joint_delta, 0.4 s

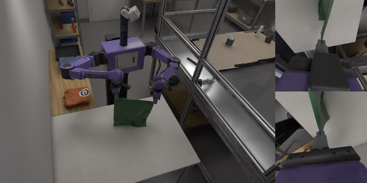R joints 111 57 83 120 67 115 -36, 420 -193 277, 0 0 -100, 87 -50 0, 2. L joints 95 17 100 73 -43 -128 -19, 562 51 283, 0 0 -100, -87 50 0, 2. Torso joints 756. Base. Camera 1357 -528 1329, -63 34 -70, 41 91 7

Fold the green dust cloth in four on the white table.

R438507524579477471587498 L455581505636470525535498 T504 B500500500
